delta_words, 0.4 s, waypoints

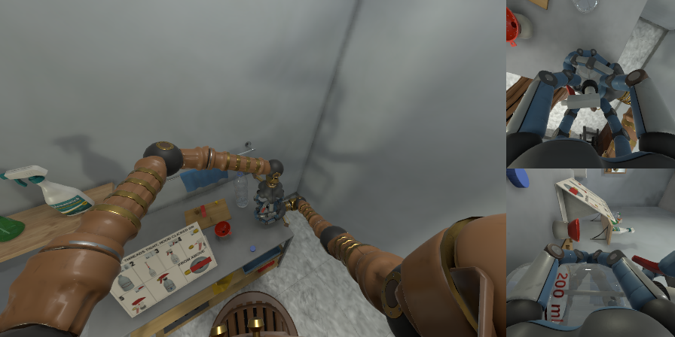R 17 906 469, -96 -2 -28, -19 -71 68, 4, tips 0 -18 174, 5 -4 173, -5 5 173, -19 2 171. L 85 810 488, -1 100 1, -3 -1 100, 55, tips 0 37 179, 38 0 179, 0 -38 179, -37 0 179. Base. Camera 1038, 0 74 68, 100 0 0

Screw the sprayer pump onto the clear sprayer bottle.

R right 0 tipaway 0 close 4t500510495i482504488m505482487r511499495 L right 2 up 51 away 1 tipaway 0 close 9t500496500i495500500m500505500r505500500 B500500500
